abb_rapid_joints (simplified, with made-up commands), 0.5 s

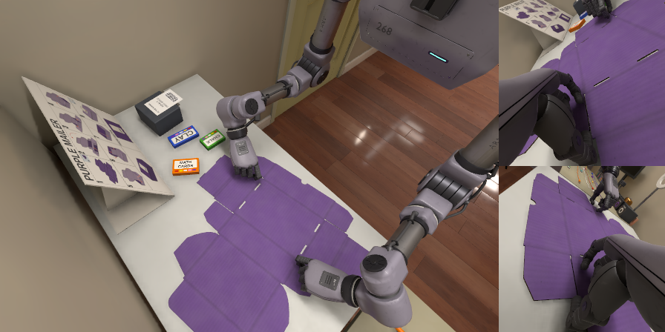R joints -11 5 112 44 -83 -67, 351 -171 1, 4 10 -99, 34 94 10, 27, tips 16 17 108, 23 74 109, 5 43 75, -11 40 66, -27 38 60. L joints 4 6 95 46 -84 -68, 441 183 1, 3 -10 -99, -34 94 -11, 27, tips 15 -17 108, 23 -75 109, 5 -44 74, -11 -40 66, -27 -38 59. Torso joints 556. Base. Camera 663 133 746, -38 -37 -85, -75 67 4
T_ROB_R: MoveAbsJ [-10.9,4.8,111.6,44.3,-83.4,-67.0], v10, fine, tool0;
T_ROB_R: g_MoveTo 26.8;
T_ROB_R: Set_thumb [16.1,17.2,108.4];
T_ROB_R: Set_index [23.4,74.4,109.2];
T_ROB_R: Set_middle [5.0,43.5,74.5];
T_ROB_R: Set_ring [-11.3,39.9,66.3];
T_ROB_R: Set_little [-27.0,37.7,59.9];
T_ROB_L: MoveAbsJ [4.5,5.8,95.5,46.1,-84.1,-68.1], v10, fine, tool0;
T_ROB_L: g_MoveTo 27.3;
T_ROB_L: Set_thumb [15.0,-16.9,108.3];
T_ROB_L: Set_index [23.5,-74.8,109.4];
T_ROB_L: Set_middle [5.0,-43.5,74.0];
T_ROB_L: Set_ring [-11.3,-40.2,65.9];
T_ROB_L: Set_little [-27.1,-37.7,59.4];
Set_torso [556.0];
Set_base [0.0,0.0,0.0];

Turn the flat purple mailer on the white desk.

T_ROB_R: MoveAbsJ [-14.3,4.9,114.4,44.4,-82.7,-66.9], v40, fine, tool0;
T_ROB_R: g_MoveTo 24.7;
T_ROB_R: Set_thumb [16.5,18.7,108.4];
T_ROB_R: Set_index [23.4,74.6,109.0];
T_ROB_R: Set_middle [5.0,42.9,74.2];
T_ROB_R: Set_ring [-11.3,39.7,66.1];
T_ROB_R: Set_little [-26.9,37.7,59.3];
T_ROB_L: MoveAbsJ [16.7,2.9,80.1,43.4,-82.2,-71.0], v150, fine, tool0;
T_ROB_L: g_MoveTo 24.6;
T_ROB_L: Set_thumb [15.3,-19.7,108.3];
T_ROB_L: Set_index [23.4,-75.0,109.5];
T_ROB_L: Set_middle [5.0,-43.5,73.4];
T_ROB_L: Set_ring [-11.4,-39.5,66.0];
T_ROB_L: Set_little [-27.1,-37.0,59.5];
Set_base [-0.1,-0.2,0.0];
